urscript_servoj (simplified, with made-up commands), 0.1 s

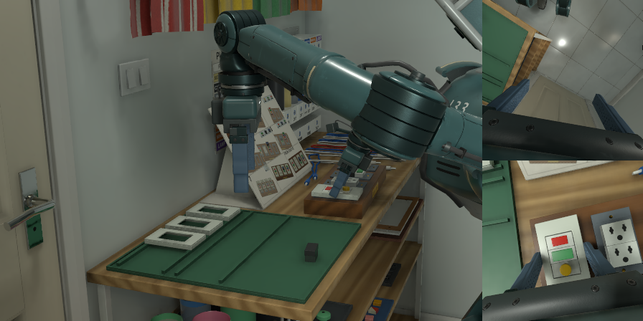R joints 112 124 -118 130 -116 69 26, 286 -491 882, 40 -11 -91, -26 -97 0, 71. L joints 116 42 -92 92 -70 104 -128, 462 207 1122, 0 0 -100, 0 100 0, 110. Torso joints 369. Base. Camera 373 1166 1396, 9 -96 -26, -100 -9 -3
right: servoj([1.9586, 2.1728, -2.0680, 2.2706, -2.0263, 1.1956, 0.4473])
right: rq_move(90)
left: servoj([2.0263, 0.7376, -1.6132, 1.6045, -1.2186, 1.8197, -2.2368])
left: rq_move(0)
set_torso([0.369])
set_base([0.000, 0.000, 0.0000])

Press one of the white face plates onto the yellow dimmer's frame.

right: servoj([1.9566, 2.1678, -2.0782, 2.2656, -2.0319, 1.1888, 0.4508])
right: rq_move(113)
left: servoj([2.0261, 0.7361, -1.6135, 1.6028, -1.2187, 1.8198, -2.2371])
set_base([0.000, 0.000, -0.0001])
